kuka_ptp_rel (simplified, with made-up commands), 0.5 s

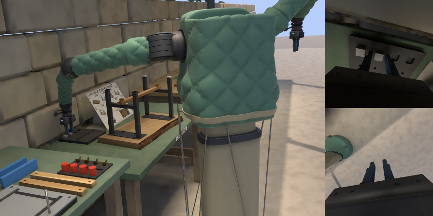R joints 3 132 -35 107 -50 55 136, 506 -768 1223, 0 0 -100, 55 -84 0, 22. L joints 77 54 -119 52 111 -54 47, 811 745 756, 0 -1 -100, 81 -59 0, 36. Torso joints 799. Base. Camera -1429 601 1491, 94 -22 -27, -24 -97 -6

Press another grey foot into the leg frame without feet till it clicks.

L: PTP_REL {A1 -0.01, A2 0.10, A3 0.02, A4 0.23, A5 -0.21, A6 0.25, A7 -0.12}
L: GRIP(0.0)
